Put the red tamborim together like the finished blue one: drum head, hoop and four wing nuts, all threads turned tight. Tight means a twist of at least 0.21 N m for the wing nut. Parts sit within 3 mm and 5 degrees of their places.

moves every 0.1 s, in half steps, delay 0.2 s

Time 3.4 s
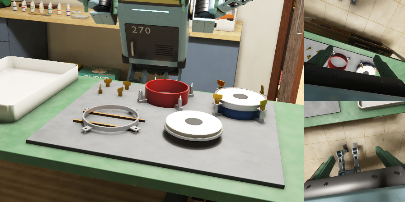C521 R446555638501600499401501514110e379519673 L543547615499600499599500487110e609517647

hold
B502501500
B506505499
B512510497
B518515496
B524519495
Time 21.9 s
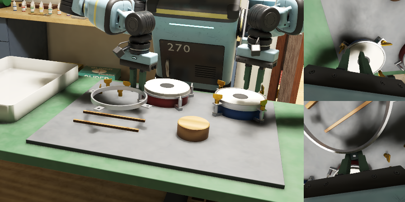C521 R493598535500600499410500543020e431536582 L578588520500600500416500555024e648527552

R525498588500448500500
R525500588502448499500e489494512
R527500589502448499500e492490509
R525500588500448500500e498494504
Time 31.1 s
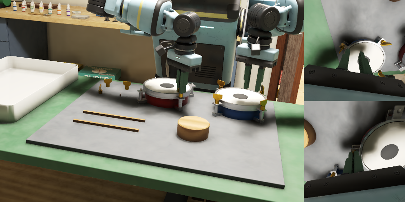C521 R527599533500600500456500590003e458534569 L578588520500600500416500555024e648527552

R502502499500562500500
hold
R502502499500504500500
hold
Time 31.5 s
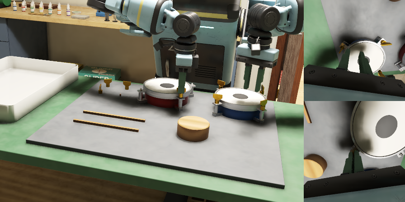C521 R527599533500600500510500600003e459531569 L578588520500600500416500555024e648527552

R500500500
hold
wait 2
R502500499500500500519
hold
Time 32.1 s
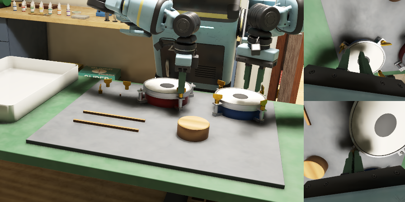C521 R527599533501600500510500599003e459531569 L578588520500600500416500555024e648527552

hold
hold
R498498501
R495480504
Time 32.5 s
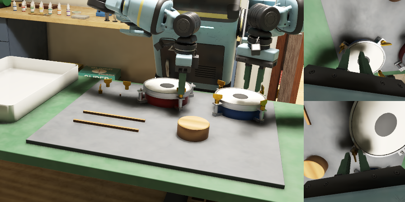C521 R527599533501600500510500599022e459531569 L578588520500600500416500555024e648527552

R489458509
R463462533500504500500
R431482561501506502500
R413496579500506500500
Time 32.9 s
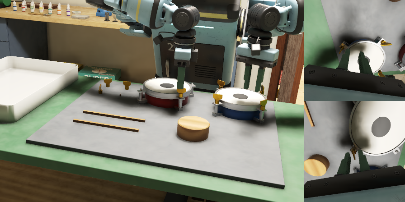C521 R523593536500600500511500599022e454528572 L578589520500600500416500555024e648527552

R406500584500508500500e402486560
R408500586501508502500e404488569
R408500586503508500503e409496575
R408502586503508500500
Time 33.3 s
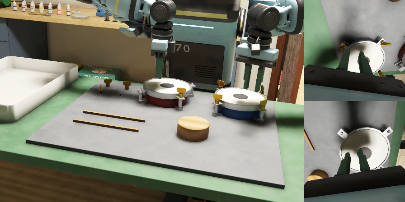C521 R504592554500600499517501599022e433525585 L578589520500600500416500555024e648527552

R409502585500508500500
R420522576500506500500
R436548560503506500500
R461558535503504500500e467534535
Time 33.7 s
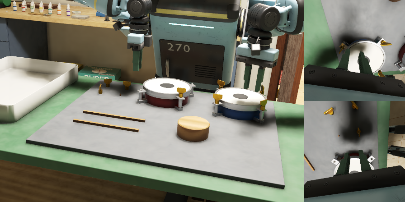C521 R485594572500600499522501598025e414528604 L578588520500600500416500555024e648527552

R486554511e491522505
R498534501
hold
hold
